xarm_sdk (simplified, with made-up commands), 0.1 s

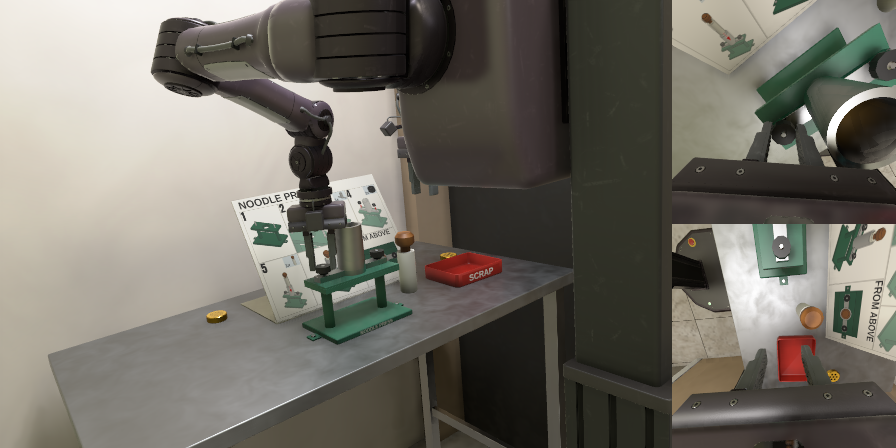R 462 -232 248, 0 0 -100, 100 0 0, 44. L 474 53 145, 1 0 -100, -66 -75 -1, 30. Base. Camera -364 579 421, 81 -55 -20, -58 -81 -11
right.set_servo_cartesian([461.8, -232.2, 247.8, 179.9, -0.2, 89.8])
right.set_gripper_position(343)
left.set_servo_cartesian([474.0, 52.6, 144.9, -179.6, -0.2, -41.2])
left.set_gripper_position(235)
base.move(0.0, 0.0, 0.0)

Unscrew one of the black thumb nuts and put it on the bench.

right.set_servo_cartesian([461.2, -232.4, 248.0, 179.9, -0.2, 89.8])
left.set_servo_cartesian([470.9, 52.0, 145.0, -180.1, -0.2, -12.1])
left.set_gripper_position(113)
base.move(-0.2, -0.1, 0.0)
